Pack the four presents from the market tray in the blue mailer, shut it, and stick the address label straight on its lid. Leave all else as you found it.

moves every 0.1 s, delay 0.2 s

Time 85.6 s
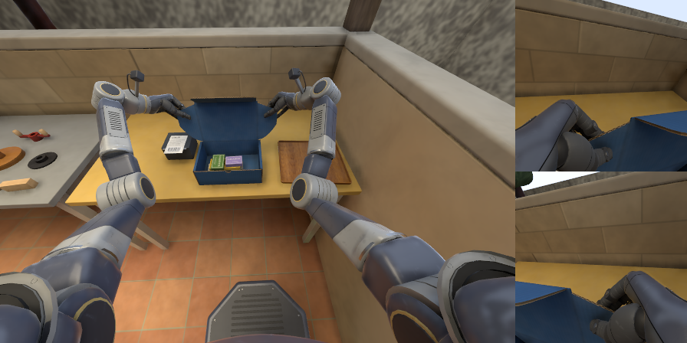C550 R511596403427569498497500600000t515539624i521553625m504551625r487549622l472549609e537596310 L434596401573568502504500400000t515461625i521447626m504448624r488451622l473449609e424591306 E498550

Ri499489496
hold
hold
R500499498500502500500 L500498498500498500500
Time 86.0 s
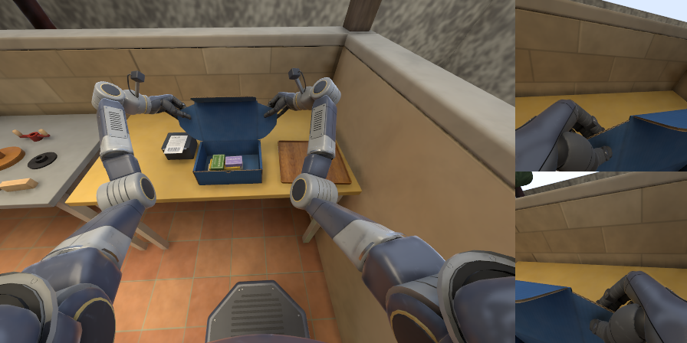C550 R511596403427568498497500600000t516539624i521553626m505551625r487548621l472549609e537596310 L434597401573568503504500400000t516459624i521445626m504447624r487450622l473449609e424591306 E498550

R500498495500507500500 L501498496500493500500
R500498493500512500500 L501498493500488500500t501483494i500511496m501503499
R499498491500515500500 L502498491500485500500
R498498491500517500500 L503498491500483500500
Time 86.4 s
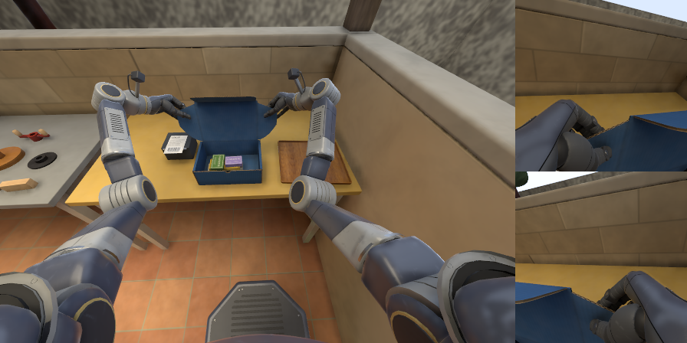C550 R511596403427568503504500600000t515539624i521553626m505551625r487548621l472549609e535600306 L434596400573568508511500401000t516459624i520445626m504447624r487450622l473449609e425597303 E498550

R498498491500517500500 L504498491500482500500
R497498491500517500500 L505498491500482500500
R496498491500518501500 L506499492499482500500
R495498491500518501500e483508484 L507499492499482499500
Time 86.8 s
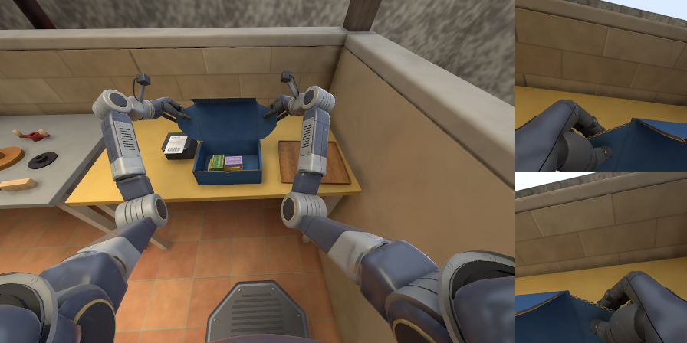C550 R511596400431569522530500596000t515538624i521552626m505551625r487549622l472550609e529608299 L435596397568568527537500407000t515460625i522446626m505447624r487449622l473449609e430608298 E498550

R494498491500518500500 L508498492500483499500
R492498491500518500500 L509498492500483500500m500504498r502505498l500501499
R491498492500518501500 L511499493500482500500
R490498492501518501500 L512499493501482499500
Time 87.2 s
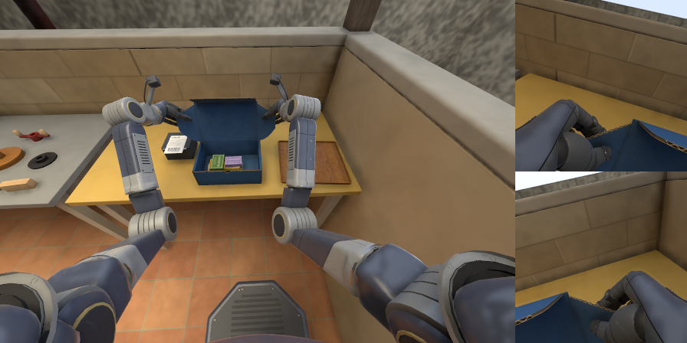C550 R510595397439569540555500584000t515538624i521552626m505551625r487549622l472550609e523611293 L436595395558568544561500421000t515459625i522446626m505447625r487449622l473449609e436614293 E498550

R489498492502518501500 L514499494502483499500
R487499492502517501500 L515499494502483500500
R484500491503517501500 L517500493503483499500
R483500491505516501500i499487495m500496499l501499500 L520500493505484499500t501483493i498513495r500502499l500499501
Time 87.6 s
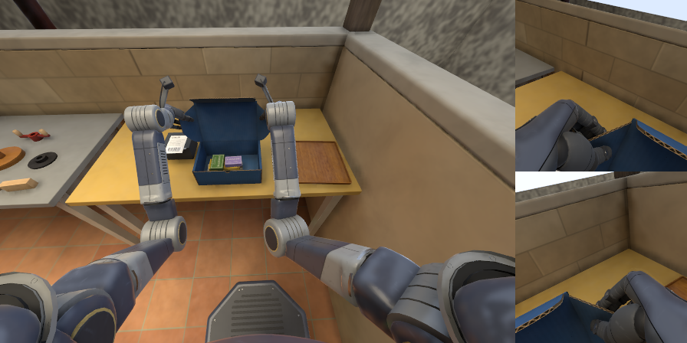C550 R507595395452567557576499565000t515539624i521553626m505551625r487548621l472549609e517612287 L439595393543567560580501441000t515459625i522445626m505447624r488451621l473450608e443618290 E498550

R483502489507513501500 L520502491506488500500
R484504486508509501500 L519504489508492500500
R488507483508504501500 L515508486508496499500
R491510482508500501500t499516494m500495497 L512510484507500500500t499486494m500506497r500501500l500501500
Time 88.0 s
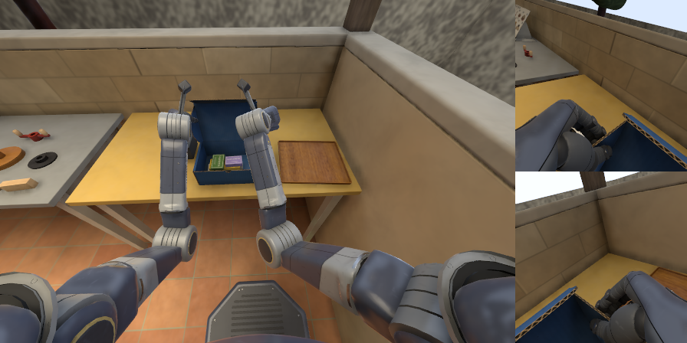C550 R503595391467561572589495545000t516540624i520555627m504551626r487546621l473549609e515615282 L443595389528561574592505461000t516458624i520442627m504446624r488452621l473449609e449623285 E498550

R493512482507498501500 L511513483507502500500
R493513482507497501500 L510514483507503500500
R493514482507497500500 L510515483506503500500
R494515483506497500500 L509516484506503500500
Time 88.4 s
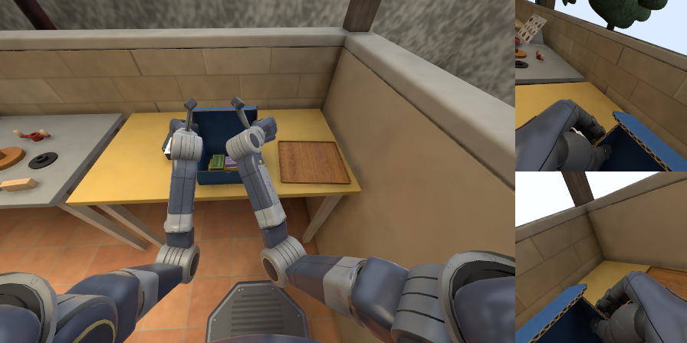C550 R502598384469550581591490540000t516541624i521557627m504553626r487546621l473548609e520623273 L445598382524550583594510466000t516457624i520441627m504445625r487451622l473449609e449630272 E498550

R494515484507497500500t499514495i499482493m501493497 L508516485507504500500
R495516484508496500500 L507517486507504501500t499488495i500517494m501508496
R497518486509495499500 L506518487508505501500
R498519487509494498500 L504519488509506502500
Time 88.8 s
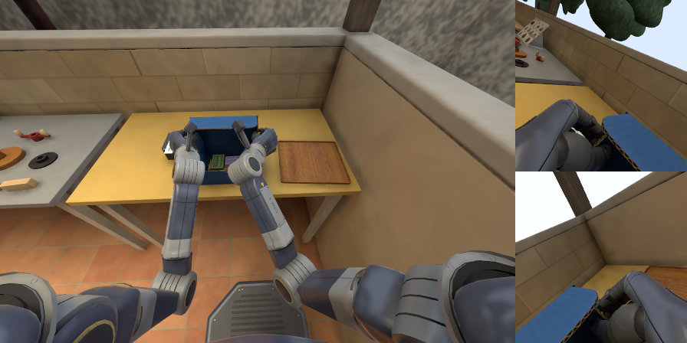C550 R502602377469539586591485540000t516540624i521557627m504553626r487546621l473548609e529630264 L445602375525539588593515467000t516457624i520440627m504445625r488451622l473449609e448635257 E498550

R499520488509494498500 L502520489509506503500
R500520490509494498500 L502520490509506503500
R500517492507494498500 L502518493507506502500
R500513495505495498500 L502515495504505502500
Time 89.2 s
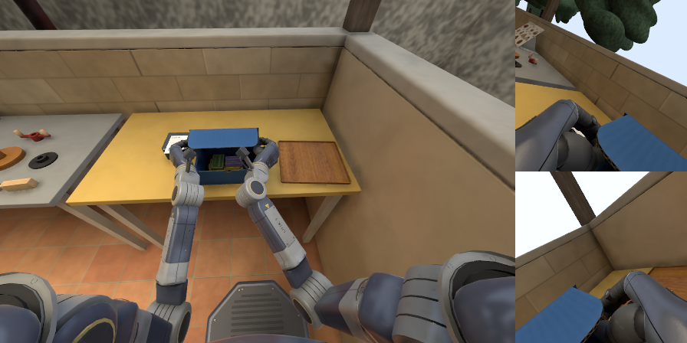C550 R503609372464526590588477542000t515540624i521556627m504552626r487546621l473548609e540634256 L444608370529526592591524465000t516458624i521441627m505445625r488452621l473449609e447636242 E498550

R500509497 L502510498502503501500
hold
L503506500
hold
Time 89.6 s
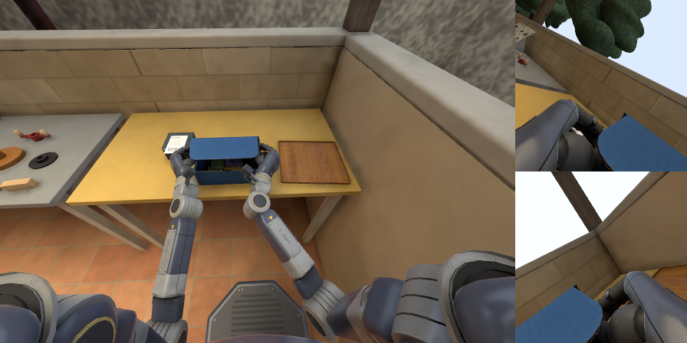C550 R503612370461520590586472543000t516539625i521556627m504552626r487546620l473548609e543635253 L444611368532519593589528463000t516459624i521441627m505446624r488453621l473449609e448636238 E498550

hold
R500499499500500500500
hold
R500500500
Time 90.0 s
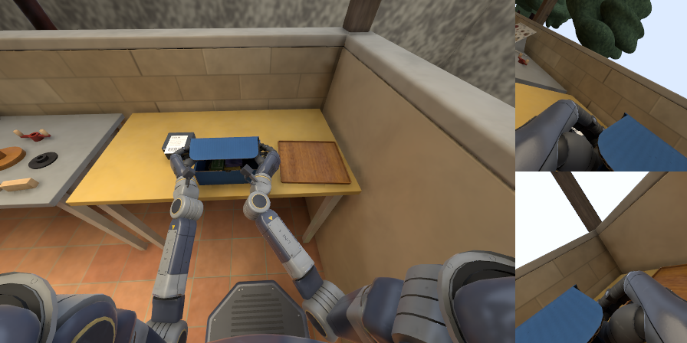C550 R504612370462520590586472543000t516539625i521556627m504552626r487546620l473548609e543635253 L444612368532519593589528463000t516459624i521441627m505446624r488453621l473449609e448636238 E498550

Rt499516494m500495497 Lt497486495i499517494m500506497
Rt499513495i499485494m500496498
Rt499506498i500494498m500498499
Rt500499500i500501500m500501500r500501500
Rt500499500i500502500m500502500r500502500l500502500
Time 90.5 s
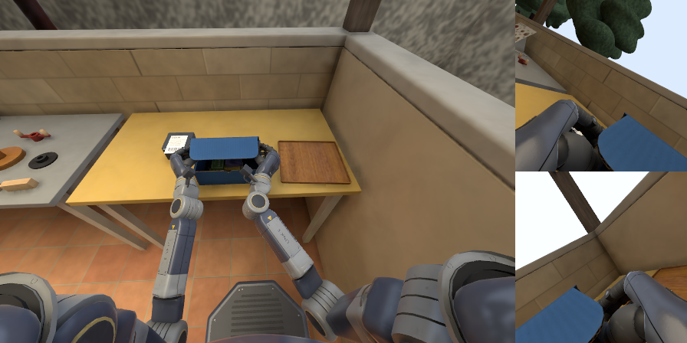C550 R504611370462519591586472542001t515538625i521556627m504551626r487546620l473548609e543635253 L444611368532519593589528463000t516459624i520442627m504446624r488453621l473449609e448636238 E498550

Rt500498500i500503500m500503500r500504500l500504500
Rt500497500i500503500m500504500r500505500l499505500
Rt500490500i500511500m501512500r500516501l499516501
R501500499t500483500i500521499m500519500r500519501l500520500
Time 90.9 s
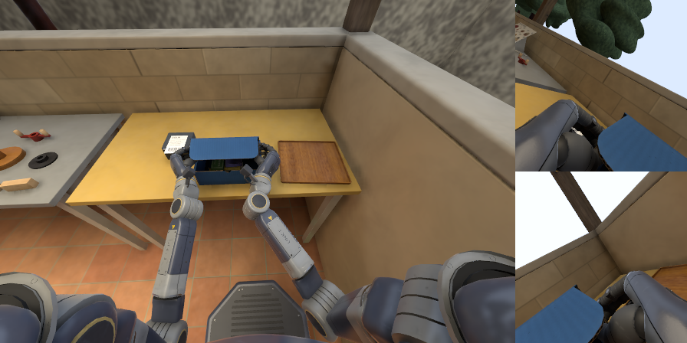C550 R503612370461520590586472543007t515535625i521560627m504555626r487550620l473552609e543635253 L444611368532519593589528463000t516459624i520442627m504446624r488453621l473449609e448636238 E498550

Rt500478500i500519498m500519500r500527501l500525500
Rt500478499i500518498m500519499r500526500l499522500
Rt500486499m500516499r500518500l500515500
hold
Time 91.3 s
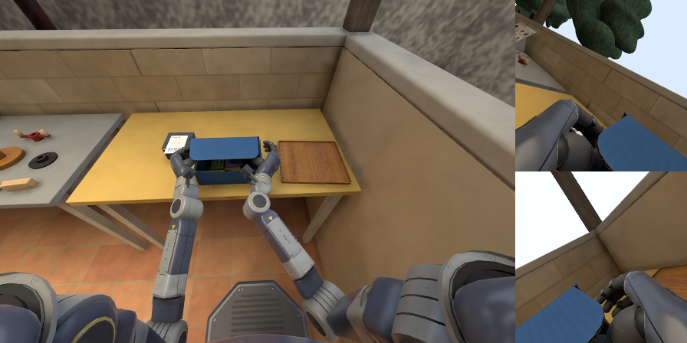C550 R503612370461520590586472543052t515513625i521582625m504577626r487579622l472580610e543635253 L444611368532519593589528463000t516459624i520442627m504446624r488453621l473449609e448636238 E498550

Rt500498500l501504499
hold
hold
hold
hold
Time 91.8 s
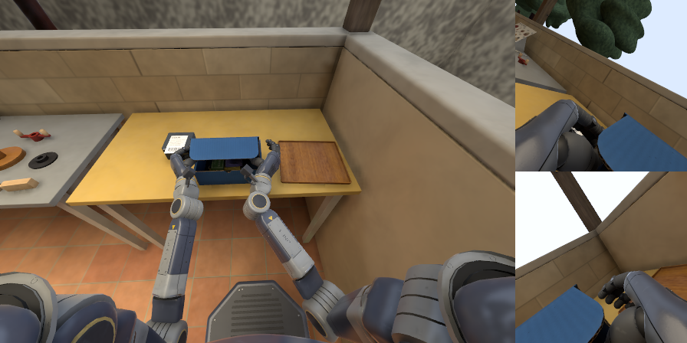C550 R504612370461520590586472543067t515506624i521587625m504588625r487588622l473590609e543635253 L444611368532519593589528463000t516459624i520442627m504446624r488453621l473449609e448636238 E498550

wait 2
R500501498500499500500
R500502495499499499500
R502500490499499499500
R504497484499499499500
R507495480498498498500
R510494479498496495500
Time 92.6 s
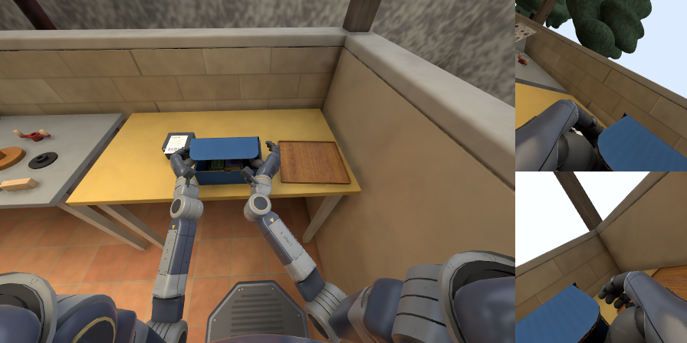C550 R504612367460521589585472544067t515506624i521587625m504588625r487588622l473590609e546636250 L444611368532519593589528463000t516459624i520442627m504446624r488453621l473449609e448636237 E498550

R511492480496495491500
R510489482494493489500
R503484481494492487500
R495479480494491486500
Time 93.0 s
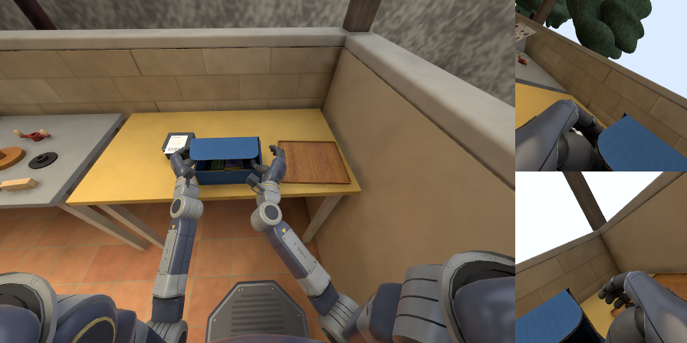C550 R507609358457531585579466552067t515506624i521588625m504588625r487588622l473590609e553636244 L444611368532519593589528463000t516459624i520442627m504446624r488453621l473449609e448636238 E498550

R488477481493491486500
R485476483493491486500
R484478489493491486500
R485482496494491486500
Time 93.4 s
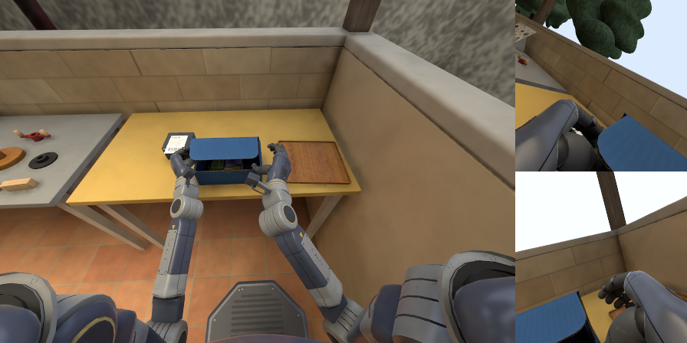C550 R504601349455548575563457565067t515506624i521588625m504588625r487588622l473590609e551636247 L444611368532519593589528463000t516459624i520442627m504446624r488453621l473449609e448636238 E498550

R487486503494491485500
R488489508493491485500
R489490510493491486500
R489490510494491486500
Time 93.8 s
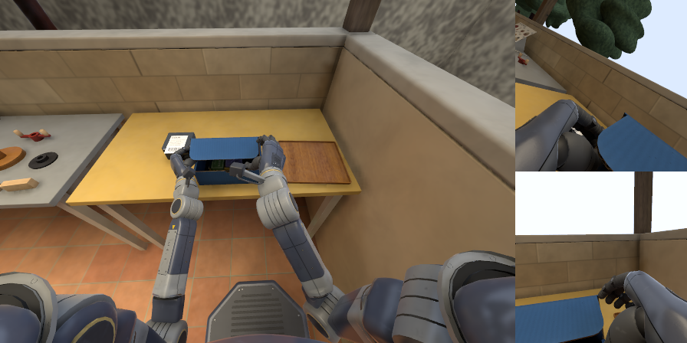C550 R498594348457565563543453577067t515506624i521588625m504588625r487588622l473590609e538634258 L444611368532519593589528463000t516459624i520442627m504446624r488453621l473449609e448636238 E498550

R488491511493491486500
R486491512493492486500
R481491513494491486500
R476493515494491486500
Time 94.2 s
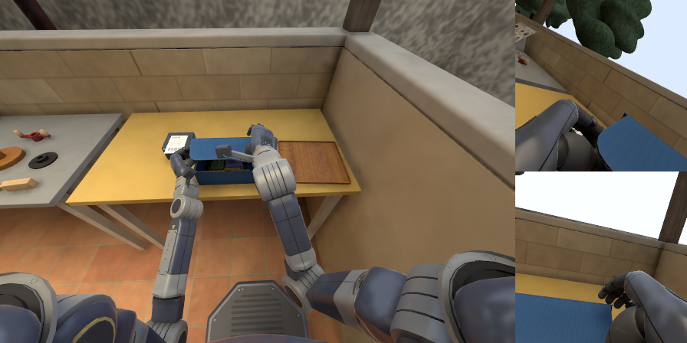C550 R493591353465580549521456587067t515506624i521588625m504588625r487588622l473590609e527627271 L444611368532519593589528463000t516459624i520442627m504446624r488453621l473449609e448636238 E498550

R475496515494492488500
R476499513495494490500
R482504509497496493500
R489508505498497496500
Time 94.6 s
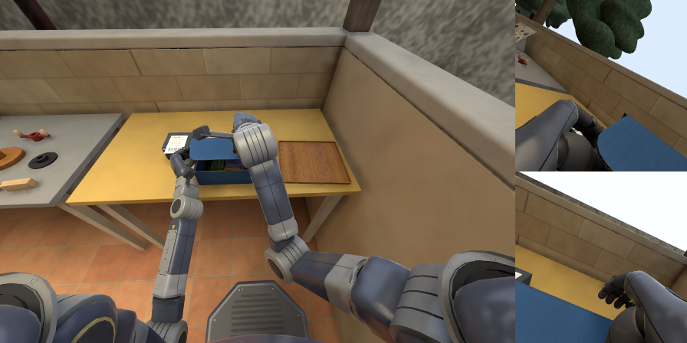C550 R482589359477590537501462593067t515506624i521588625m504588625r487588622l473590609e518617282 L444611368532519593589528463000t516459624i520442627m504446624r488453621l473449609e448636237 E498550

R495510502
R500510500
R501508499
R501504499
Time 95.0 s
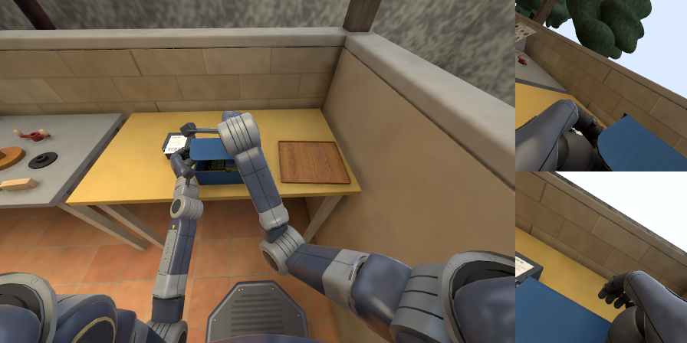C550 R478593361481592533496465594067t515506624i521588625m504588625r487588622l473590609e518617282 L444611368532519593589528463000t516459624i520442627m504446624r488453621l473449609e448636237 E498550

R501502499
hold
R501500500
L502505500
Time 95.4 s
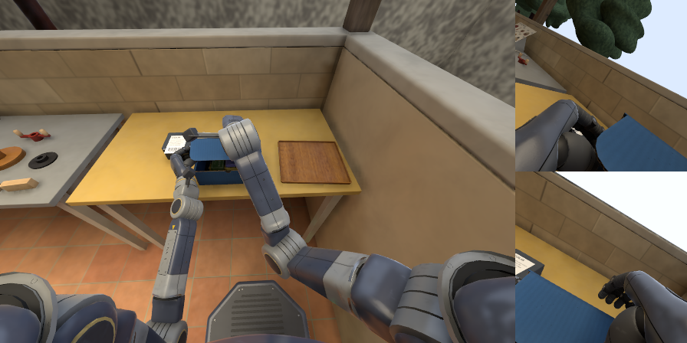C550 R478595361481592534496465594067t515506624i521588625m504588625r487588622l473590609e519618281 L444612368532519593589528463000t516459624i520442627m504446624r488453621l473449609e448636237 E498550

hold
hold
Rt500501500
L501499499500500500500
hold
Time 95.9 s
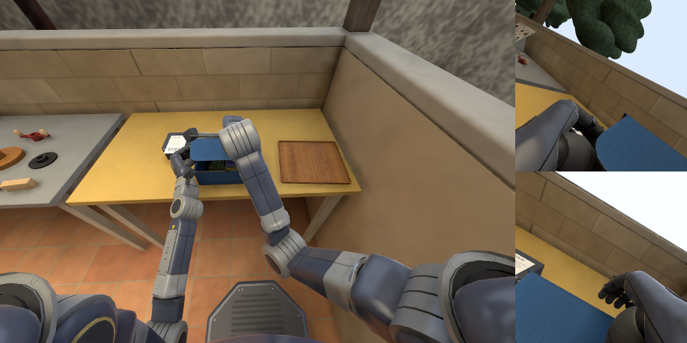C550 R478595362481592534496465594067t515506624i521588625m504588625r487588622l473590609e519618281 L444612368532519593589528463000t516459624i520442627m504446624r488453621l473449609e448636237 E498550

Li500517493
hold
Lt499490497i500512496m500503499
Lt500497499i499503499m500501500
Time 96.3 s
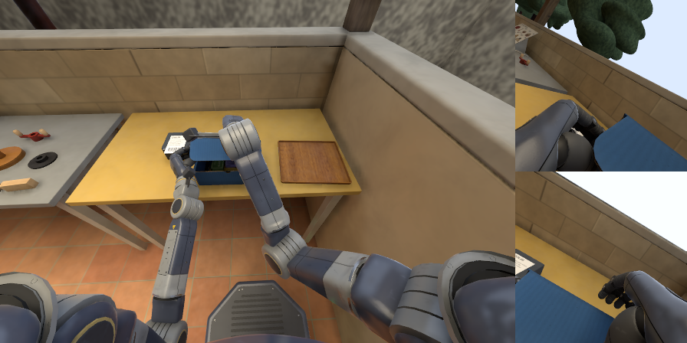C550 R478595361481592534496465594067t515506624i521588625m504588625r487588622l473590609e519618281 L444611368531519593589528464000t515460624i521443627m504447624r488453621l473449609e448636237 E498550

Rt499501500 Lt500501500i499499500m500499500r500499500l500499500
Rt499500500 Lt500502500i499498500m500497500r500497500l500497500
R501500499 Lt499503500i499497500m500496500r500496500l500496500
Lt499505499i499496499m500495500r500494500l500494500
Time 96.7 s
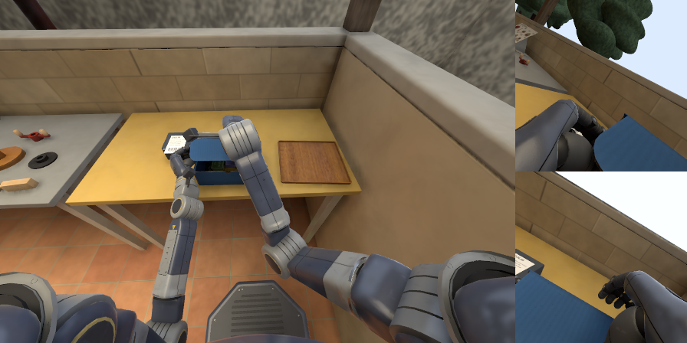C550 R478595361481592534496465594066t515506624i521588625m504588625r487588622l473590609e519618281 L444611368532519593589528464003t516462625i520441627m504447624r488452621l473449609e448636237 E498550

Lt500510500i500489499m500489501r500487501l500488500
Lt500509500i501493499m500491501r500489500l500490500
Li501497499r500490500l500493500
Li501502500r500493500l499494500
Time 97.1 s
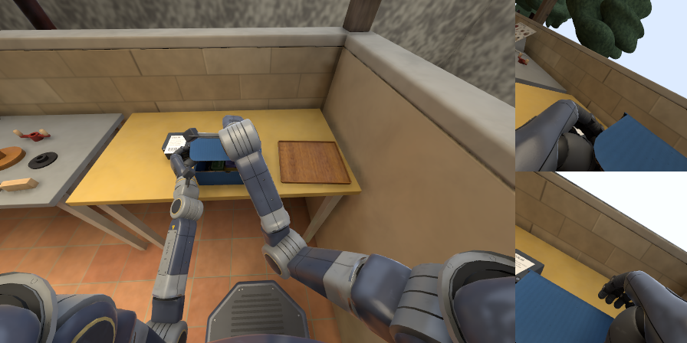C550 R478595361481592534496465594066t515506624i521588625m504588625r487588622l473590609e519618281 L444611368532519593589528463019t515469624i519433626m504437625r488442621l473439609e448636237 E498550

hold
Rt500499500
hold
hold
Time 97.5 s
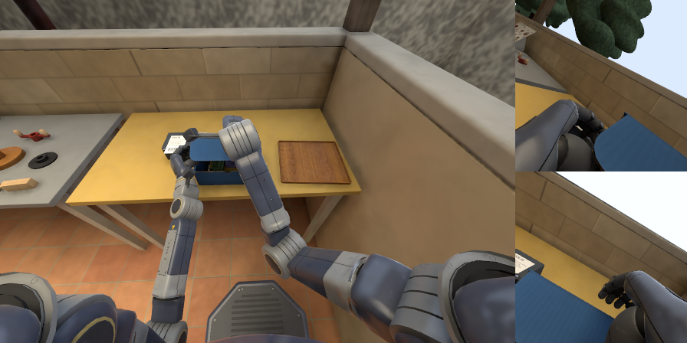C550 R478595361481592534496465594066t515506624i521588625m504588625r487588622l473590609e519618281 L444611368532519593589528463024t515473625i521433626m504434625r488433621l472431609e448636237 E498550

L501500499
L501502497499501501500
L501503493498501501500
L500499487499501501500
L498496482499501502500
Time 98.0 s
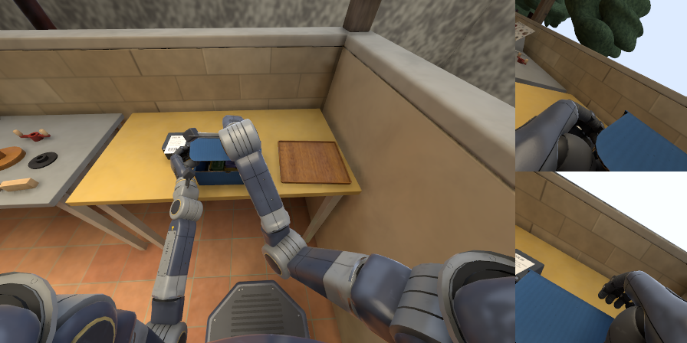C550 R478595361481592534496465594067t515506624i521588625m504588625r487588622l473590609e519618281 L444612366533521592588528462024t515473625i521434626m504434625r488433621l472431609e448636236 E498550

L493495478499503504500
L490494478498505507500
L489494482497506510500
L489495486497507512500
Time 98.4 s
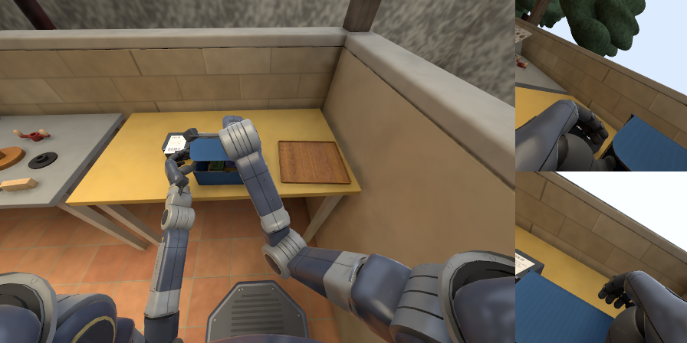C550 R478595361481592534496465594067t515506624i521588625m504588625r487588622l473590609e519618281 L441611358536525590584533457024t515473625i521434626m504434625r488433621l472431609e448635227 E498550

Rt500501500 L490494490497509513500e485498495
L492493493496510515500e484500501
R501501500 L494493495496510516500e490501506
R501501500 L494493495496509515500
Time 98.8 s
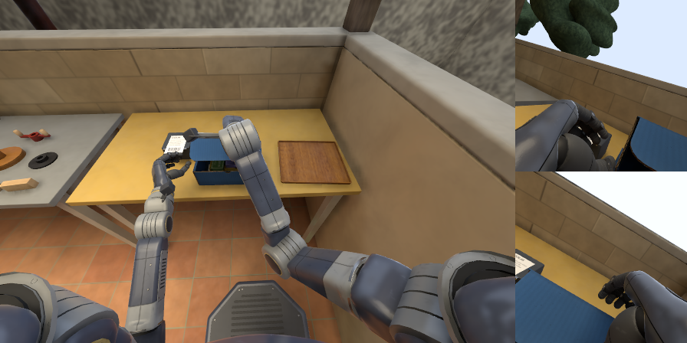C550 R478595361481592534496465594067t515506624i521588625m504588625r487588622l473590609e519618281 L437609353541538583570545445024t515473625i521434626m504434625r488433621l472431609e443634225 E498550

R501502501 L495493496496509515500
R501503501 L496494496496510516500
R501504502 L496494496496510516500
R501505502501501500500 L496494496496509515500
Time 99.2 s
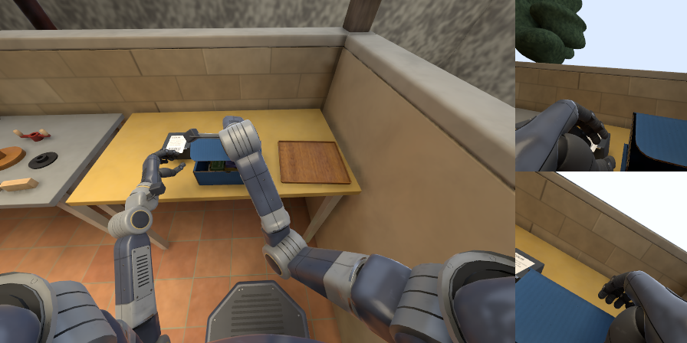C550 R478596362481592534496465594067t515506624i521588625m504588625r487588622l473590609e519618281 L434607351542553574549556433024t515473625i521434626m504434625r488433621l472431609e445635232 E498550

R501505502 L496494496496509515500
R500505502 L496494496496510515500
R501505503 L496494496496510516500
R501505503t501500501 L496494496496510516500
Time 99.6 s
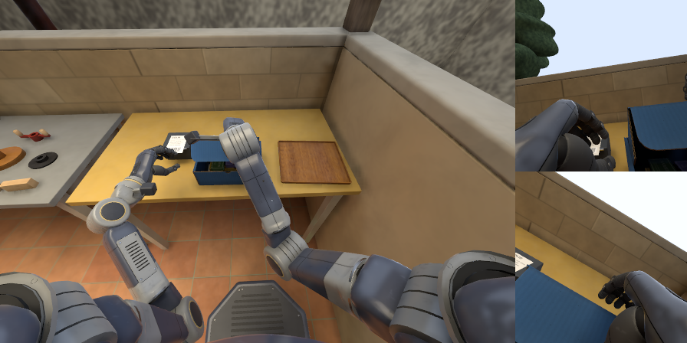C550 R478598363481592534497465593066t515506624i521588625m504588625r487588622l473590609e520619280 L432605349538566565525560424024t515473625i521434626m504434625r488433621l472431609e458635251 E498550

R500504502 L494496500496508515500
R500504502 L492499506496505514500
R501504503t500501500 L488503515497500513500
R501503503 L483507525498496512500
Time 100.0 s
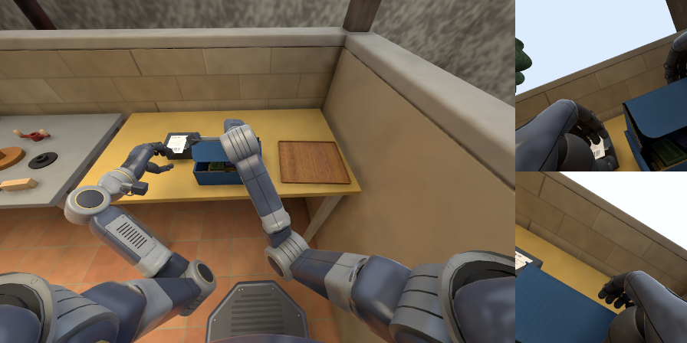C550 R478600365481592534497465593067t515506625i521588625m504588625r487588622l473590609e521620280 L429604350529577557502559419024t515473625i521434626m504434625r488433621l472431609e460631268 E498550

R500503503 L480511533500492511500
R500503503 L479514537501489510500
R501502503 L481518533504490509500
R501502503 L485521526508492507500
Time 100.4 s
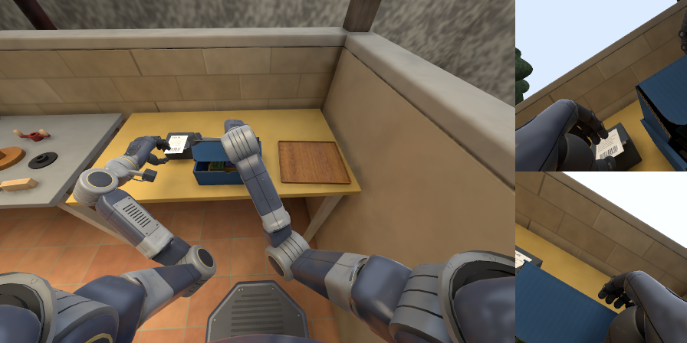C550 R478602366481592534497465594066t515506625i521588625m504588625r487588622l473590609e521620280 L419609364509581558500558418024t515473625i521434626m504434625r488433621l472431609e460628274 E498550

R500502503 L491525515512494505500
R500502502 L497528505515496503500
R501501501 L499527499516498501500
R501501501t500501499 L499524498515499500500
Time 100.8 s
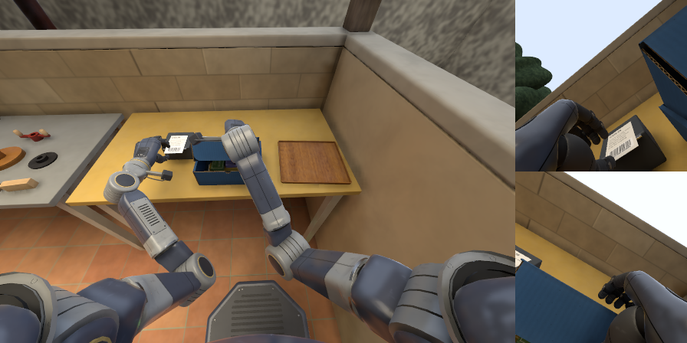C550 R478603368481592534497465594067t515506625i521588625m504588625r487588622l473590609e521620280 L414620372498571570502570429024t515473625i521434626m504434625r488433621l472431609e459632264 E498550

L500518500511499500500
R501501501 L500510501507499501500
Rt499502500 L501503500
R501500500 L501500499
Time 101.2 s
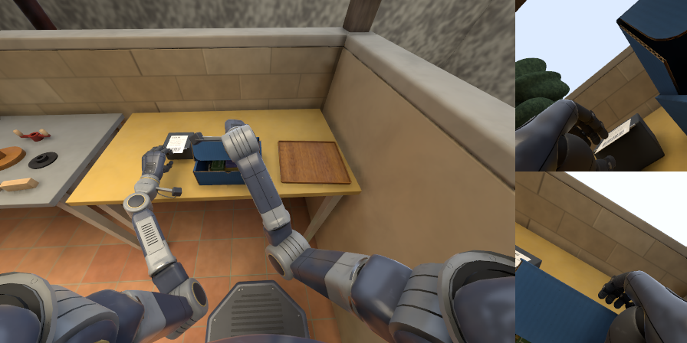C550 R478603368481592534497465594068t515505624i521588625m504588625r487588622l473590609e521620280 L414627373496558581502581442024t515473625i521434626m504434625r488433621l472431609e456635254 E498550

Rt499503501
hold
Ri500496500m500498500r500498500l500498500
Rt500501500i500494500m500495500r500495500l500496500 L501499501
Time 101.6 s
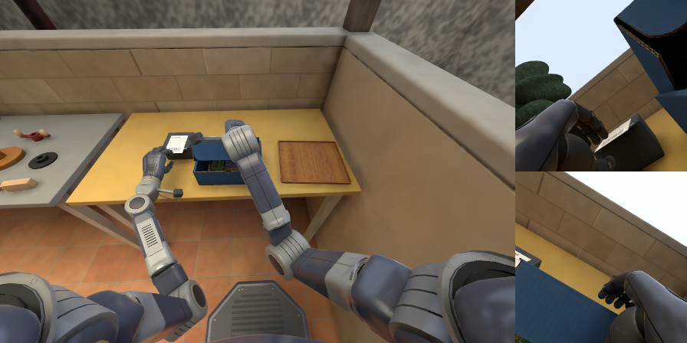C550 R478603368481592534497465594067t515506624i521588625m504588625r487588622l473590609e521620281 L414627373496558582502582442024t515473625i521434626m504434625r488433621l472431609e456635254 E498550

R501501499501501500500i500494500l500496500 L500499502
Ri500494500m500495500r500495500l499495500 L500500504
R500501499501502500500m500495500r500496500l499496500 L501499506
R501501499t500505500i500499500m499500500r500495500l500495500 L501499506
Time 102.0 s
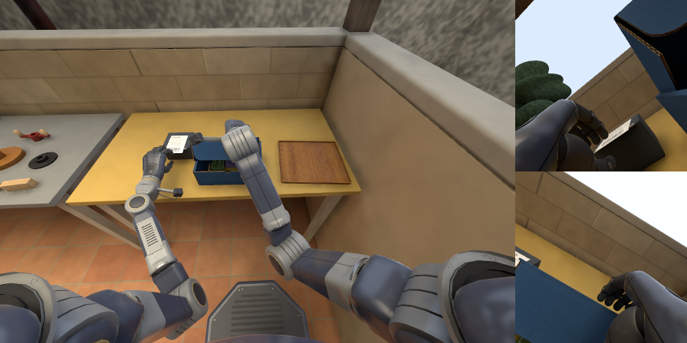C550 R478603368482592535498464593061t515505624i521581625m504583625r487583622l473584609e521620280 L413628374496558582502582442024t515473625i521434626m504434625r488433621l472431609e456635255 E498550

R501502498502500500500t500509500i500499500m500501500l500497500 L500499506e505497511
R500503498503500500500 L500499506
R500504497504500500500t500509500i500496500m500498500r500496500l500497500 L501499506
R501507495506500500500t500508500i500496500m500497500r500499500l500496500 L500499505
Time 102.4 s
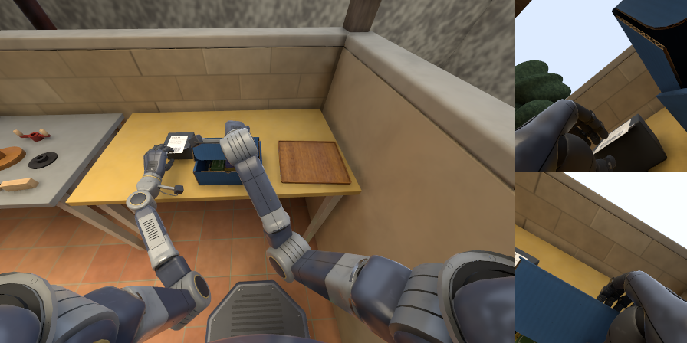C550 R478604368482591537499462593055t515510624i521578625m504582625r487578622l473579609e522621279 L413627377496558582502582442024t515473625i521434626m504434625r488433621l472431609e458633260 E498550

R501510493508500500500i500496500m500496500 L501499505
R501511492509500500500t500507500i500496500m500497500r500498500l500497500 L501499505
R501512493510500500500i500495500m500497500 L501499505
R501513493510500501500 L500499505
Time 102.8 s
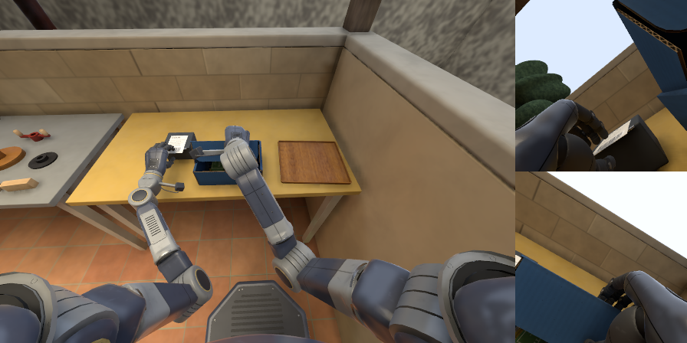C550 R478607366482586547499452588051t515512624i521577625m504579625r487578622l473575609e527626273 L413627380496558582502582442024t515473625i521434626m504434625r488433621l472431609e458633262 E498550

R500513493509500501500 L500499505
R500513494509500500500t500507499 L501499504
R501513494509500500500 L501500503
R501512495507500500500t500504500i500497500m500499500 L500500502
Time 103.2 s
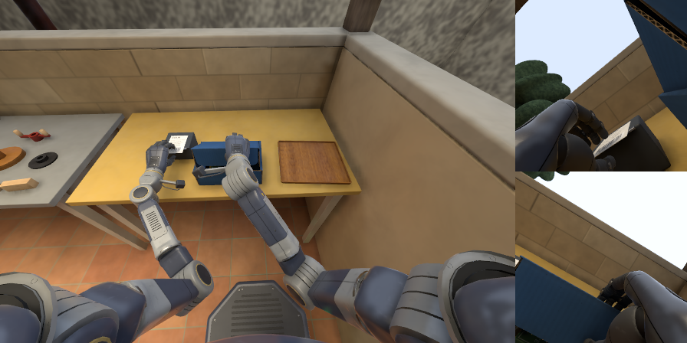C550 R478611364482578560499439579049t515513624i521576625m504578625r487578622l473574609e534631265 L413627382496558582502582442024t515473625i521434626m504434625r488433621l472431609e458632265 E498550

R500509497505500500500t500502500i500498500r500499500 L500499501
R500505498503500500500t500501500
Rt500501500
Ri500499500
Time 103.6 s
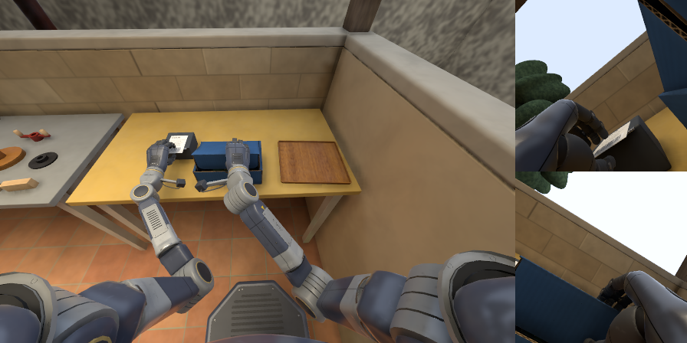C550 R478614362482573566499433574050t515513624i521576626m504578625r487578622l473574609e538633261 L413627383496558582502582442024t515473625i521434626m504434625r488433621l472431609e458632266 E498550

Rt500501500
Rm500500499 Lt500496500i500504500m500502501r500502500l500503500
Rt500501500m500500499 Lt500494500i500507500m500504501r500504500l500506500
R501501499498500500500t500499500i500501500m500501500r500501500l500501500 Lt500494500i500507500m500505500r500504500
R501501498496500500500t500498500i500502500m500502501r500502500l500502500 Lt500495500i500507500m500506500r500504500l500506500
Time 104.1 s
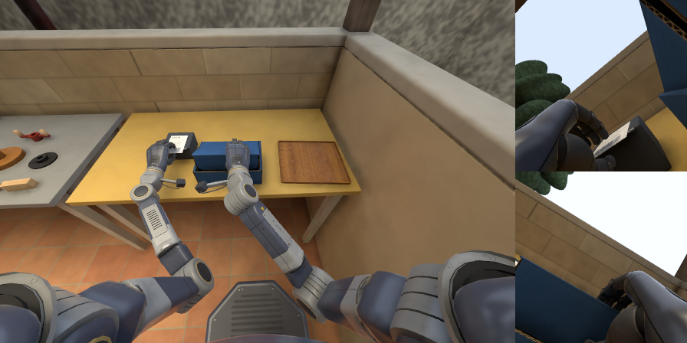C550 R478615362482573566499433574051t515512624i521577626m504578625r487578622l473574609e538633261 L413627383496558582502582442018t515470625i521437626m504436626r488435621l472434609e458632266 E498550

R501500498494500500500t500497500i500503500m500503501r500503500l500504500 Lt500495500i500507500m500506500r500504500l500506500
R501500497492500500500t500497500i500504500m500504500r500504500l500505500 Lt500495500i500507500m500506500r500504500l500506500
R501501496492499500500t500493500i500511500m500509500r500509500l500514500 Lt500495500i500506499m500506499r500504500l500506500
R501502496492499500500r500509500 Lt500494500i500503499m500506500r500504500l500506500
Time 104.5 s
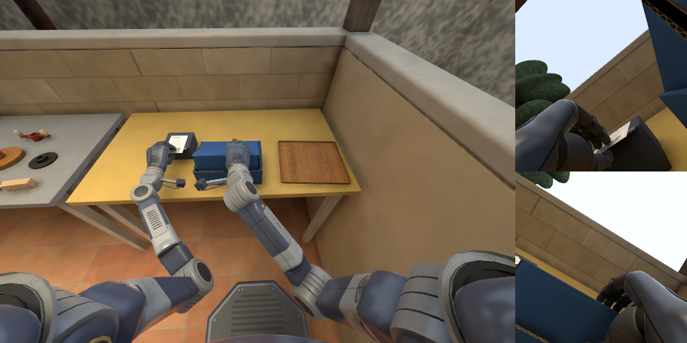C550 R478615361482579559499440580059t515508624i521581626m504582626r487582622l473578609e536632263 L413627383496558582502582442005t515464625i521445627m504443626r488440621l472442610e458632266 E498550

R500501496492500500500t500497500m500506499r500507499 Lt500495498i500506498m500501499r500508500l500508500
R500501495492500500500t500502500i500500499r500502499 Lt501488495i500508497m500501498r500511500
R500503495492500500500r500499500 Lt502483493i499511496m500503497
R501504495492500500500i500497500m500498500 L501499500t502482493i499512496m500505498r500505499
